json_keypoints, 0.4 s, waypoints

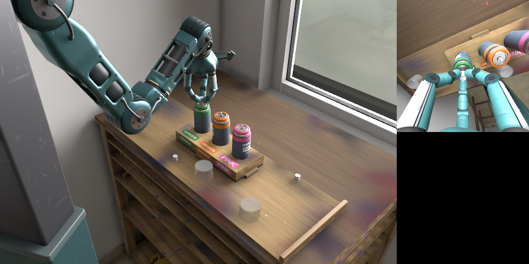R 494 -154 165, 0 0 -100, -99 -14 0, 8, tips 0 -12 152, 11 6 152, -11 6 152. Base. Camera -454 -481 769, 76 27 -59, 32 -95 -2
{"arm": {"points": [494.6, -153.2, 285.0, 508.4, -151.6, 165.0, 480.5, -155.5, 165.0], "thumb": [0.0, -12.1, 151.8], "index": [10.9, 6.3, 151.9], "middle": [-10.7, 6.2, 151.8]}, "base": [0.0, 0.0, 0.000]}

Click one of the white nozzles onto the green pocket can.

{"arm": {"points": [494.2, -153.4, 261.6, 509.5, -151.5, 141.6, 478.6, -155.8, 141.6], "thumb": [0.0, 8.1, 139.8], "index": [-14.8, -8.2, 132.9], "middle": [14.4, -8.3, 133.0]}}
